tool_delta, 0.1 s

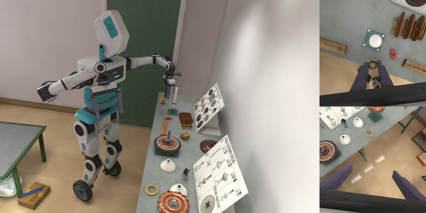R -197 704 1132, 27 91 -31, -78 3 -62, 128. L 156 866 1758, 0 100 0, 40 0 -92, 28. Base. Camera 1024, 5 48 87, 99 -11 0

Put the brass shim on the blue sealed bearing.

R500501500500500500500 L501502500500500500492 B529499445
